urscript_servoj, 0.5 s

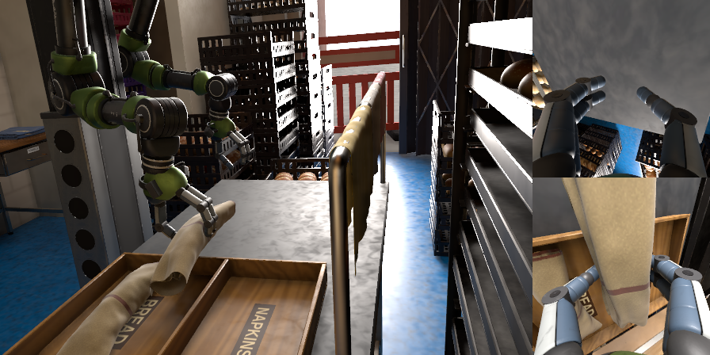R joints 28 -21 111 -7 -102 -29, 329 -333 122, 44 1 -90, 90 1 44, 51, tips 0 -34 145, 12 33 146, -12 35 147. L joints -7 -40 121 -2 -97 -8, 225 199 121, 39 -11 -91, -88 23 -41, 43, tips 0 31 145, 12 -30 147, -12 -30 146. Torso joints 836. Base. Camera 716 -1063 470, -29 91 -29, 96 28 -8
servoj([0.4910, -0.3705, 1.9313, -0.1135, -1.7715, -0.5130]) # right
rq_move(152) # right
set_thumb([0.000, -0.034, 0.145]) # right
set_index([0.012, 0.033, 0.146]) # right
set_middle([-0.012, 0.035, 0.147]) # right
servoj([-0.1145, -0.6983, 2.1087, -0.0345, -1.6846, -0.1430]) # left
rq_move(167) # left
set_thumb([0.000, 0.031, 0.145]) # left
set_index([0.012, -0.030, 0.147]) # left
set_middle([-0.012, -0.030, 0.146]) # left
set_torso([0.836])
set_base([0.000, 0.000, 0.0000])

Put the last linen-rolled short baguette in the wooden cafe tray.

servoj([0.7274, -0.2467, 1.8190, -0.1691, -1.7535, -0.7665]) # right
rq_move(182) # right
set_thumb([0.000, -0.013, 0.139]) # right
set_index([0.012, 0.017, 0.143]) # right
set_middle([-0.012, 0.017, 0.143]) # right
servoj([-0.1140, -0.6982, 2.1109, -0.0347, -1.6869, -0.1436]) # left
set_base([0.000, 0.000, -0.0001])
